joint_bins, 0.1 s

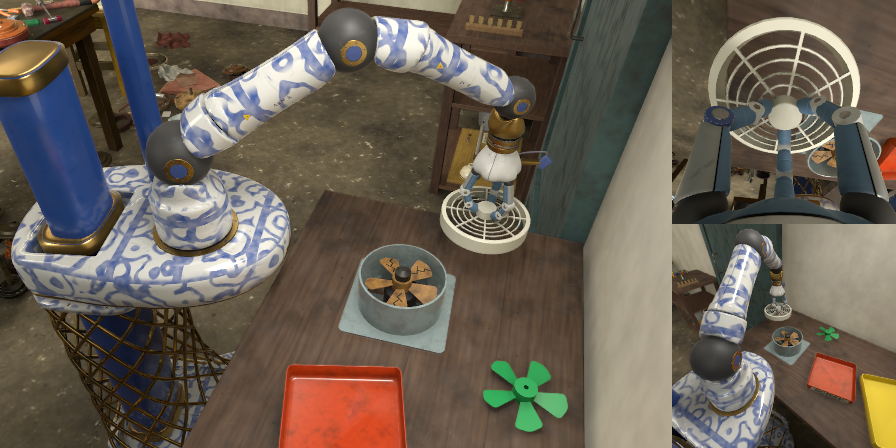R joints -15 52 0 67 0 61 132, 626 158 143, 0 0 -100, -44 -90 0, 31, tips 0 -23 146, 21 12 146, -20 12 146. Torso joints 580. Base. Camera 404 -755 879, -8 74 -66, 99 10 0

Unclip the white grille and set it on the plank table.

126 135 126 127 128 122 131 29 128 128 128 128 128 128 128 128 128 128 128 128 128
